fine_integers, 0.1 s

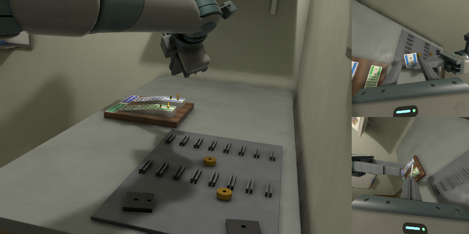R 592 -288 181, 19 83 -53, 24 -56 -79, 2. L 613 -248 217, 24 -55 -80, -20 -84 51, 63. Base. Camera 291 -1109 338, 33 89 -30, 94 -33 6
59211,-28777,18089,-21435,-1545,-3545,166,61350,-24774,21660,25420,-1736,3877,6256,0,0,0

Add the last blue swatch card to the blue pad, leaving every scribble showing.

59157,-28441,18187,-21280,-1387,-3626,0,61367,-24791,21622,25427,-1740,3879,6256,-6,-16,-2
